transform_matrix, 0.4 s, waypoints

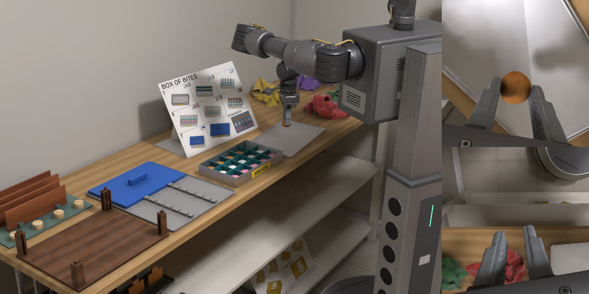R 381 -280 317, 1 0 -100, -62 78 0, 20. L 496 136 90, 0 0 -100, 94 -35 1, 32. Camera -1438 1388 991, 82 -41 -41, -45 -89 -1
right matrix: -0.783 -0.623 0.006 0.381 -0.623 0.783 0.005 -0.280 -0.008 0.000 -1.000 0.317; gripper: 0.020
left matrix: 0.354 0.935 0.005 0.496 0.935 -0.354 -0.002 0.136 0.000 0.005 -1.000 0.090; gripper: 0.032

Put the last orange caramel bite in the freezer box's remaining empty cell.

right matrix: -0.782 -0.623 0.006 0.381 -0.623 0.782 0.004 -0.280 -0.007 -0.001 -1.000 0.317
left matrix: 0.354 0.935 0.001 0.465 0.935 -0.354 -0.001 0.298 0.000 0.002 -1.000 0.084; gripper: 0.031
